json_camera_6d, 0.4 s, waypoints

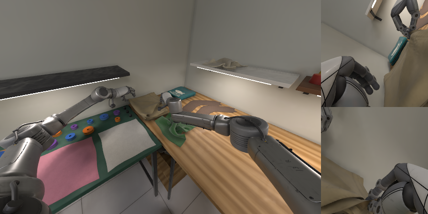R 17 -35 830, -14 36 92, -19 -92 34, 0, tips 19 53 131, 27 62 137, 6 49 130, -11 52 132. L -233 -73 824, 12 30 95, -75 66 -11, 45, tips 13 -20 134, 25 -81 135, 7 -81 136, -11 -82 131. Base. Head 15 33. Camera 497, 0 -84 -55
{"right": {"position": [0.017, -0.035, 0.830], "rotation": [-0.972, 0.131, -0.196, -0.192, -0.922, 0.336], "gripper": 0.000, "thumb": [0.019, 0.053, 0.131], "index": [0.027, 0.062, 0.137], "middle": [0.006, 0.049, 0.130], "ring": [-0.011, 0.052, 0.132]}, "left": {"position": [-0.233, -0.073, 0.824], "rotation": [0.655, 0.692, -0.305, -0.746, 0.656, -0.114], "gripper": 0.045, "thumb": [0.013, -0.020, 0.134], "index": [0.025, -0.081, 0.135], "middle": [0.007, -0.081, 0.136], "ring": [-0.011, -0.082, 0.131]}, "base": [0.000, 0.000, 0.000], "head": [0.261, 0.575]}

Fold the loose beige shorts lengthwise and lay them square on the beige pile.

{"right": {"position": [0.024, -0.028, 0.822], "rotation": [-0.972, 0.130, -0.198, -0.196, -0.912, 0.360], "gripper": 0.000, "thumb": [0.023, 0.084, 0.112], "index": [0.019, 0.032, 0.122], "middle": [0.005, 0.047, 0.129], "ring": [-0.011, 0.053, 0.132]}, "left": {"position": [-0.233, -0.073, 0.824], "rotation": [0.651, 0.696, -0.303, -0.750, 0.651, -0.117], "gripper": 0.045, "thumb": [0.014, -0.020, 0.134], "index": [0.024, -0.082, 0.135], "middle": [0.007, -0.082, 0.135], "ring": [-0.011, -0.081, 0.132]}, "base": [0.000, 0.000, 0.001], "head": [0.260, 0.575]}
